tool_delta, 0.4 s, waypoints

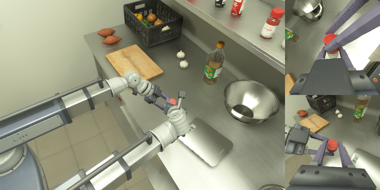R 121 712 589, 4 52 85, 95 25 -20, 38. L 109 759 601, 69 72 -3, -26 21 -94, 41. Camera 907, -1 75 66, 100 2 0

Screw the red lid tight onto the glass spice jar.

R498500500499500502491 L500499500502500499523
